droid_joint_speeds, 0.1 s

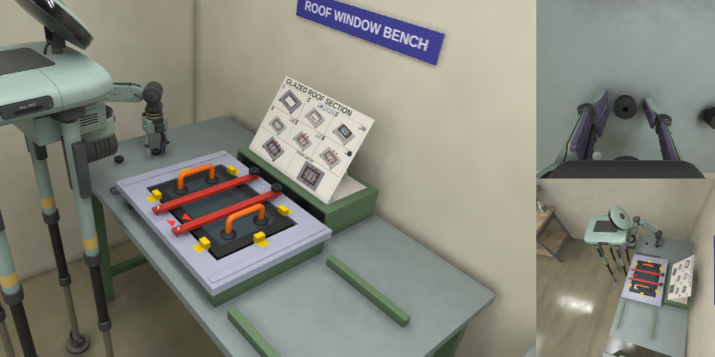R joints -90 95 84 133 -98 -91 54, 548 139 22, 1 0 -100, -99 13 -1, 55. Torso joints 603. Base. Camera -386 -1246 953, 65 55 -53, 68 -73 8

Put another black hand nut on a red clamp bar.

[0.00, -0.01, 0.01, 0.00, 0.00, 0.00, 0.00, 0.79, 0.000, 0.000, 0.000, 0.00]
